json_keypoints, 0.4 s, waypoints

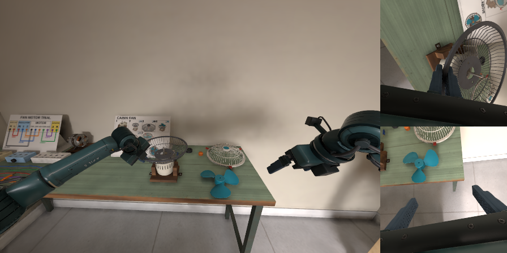R 488 -258 275, 54 12 -83, 22 -98 0, 110. L 621 294 173, 57 3 -82, 73 -47 49, 8. Base. Head 7 21. Camera 122 11 541, 93 11 -36, 12 -99 0
{"right": {"points": [423.2, -272.2, 374.8, 473.6, -194.3, 274.7, 502.1, -321.1, 274.8]}, "left": {"points": [552.0, 290.4, 271.5, 630.6, 287.1, 179.8, 610.4, 300.2, 166.2]}, "base": [0.0, 0.0, 0.000], "head": [0.117, 0.365]}

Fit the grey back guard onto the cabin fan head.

{"right": {"points": [423.0, -272.1, 374.9, 473.4, -194.2, 274.7, 502.0, -321.1, 274.9]}, "left": {"points": [554.5, 291.0, 263.2, 629.7, 288.5, 169.1, 614.9, 298.0, 159.2]}}
